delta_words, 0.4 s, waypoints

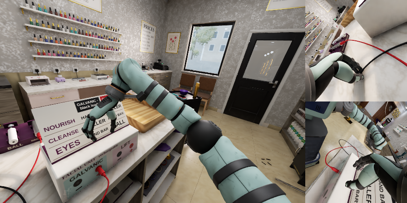R -130 235 295, 3 100 2, -75 4 -66, 43, tips 12 11 105, 21 67 105, 5 68 105. L -433 379 213, -2 100 -1, 3 -1 -100, 9, tips 13 -27 105, 20 -48 106, 6 -50 106. Base. Camera 1281, 4 36 93, 99 -10 0

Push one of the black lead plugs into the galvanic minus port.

R right 0 open 1t500500500i500500500m500499500 L down 2 tipaway 0 close 9t503473487i497511494m499512493 B500500500
